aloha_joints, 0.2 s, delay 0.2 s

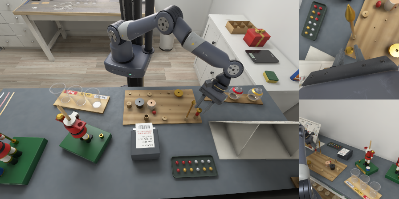R joints -68 68 33 -29 87 107, 396 537 93, 40 -30 -86, -58 -81 1, 33. Torso joints 511. Base. Camera 839 378 667, -59 -13 -79, -25 97 3
[-1.184, 1.183, 0.585, -0.509, 1.522, 1.868, 0.30, 0.511, 0.000, 0.000, 0.000]

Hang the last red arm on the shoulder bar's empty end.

[-1.184, 1.183, 0.583, -0.509, 1.524, 1.867, 0.00, 0.511, 0.000, 0.000, 0.000]
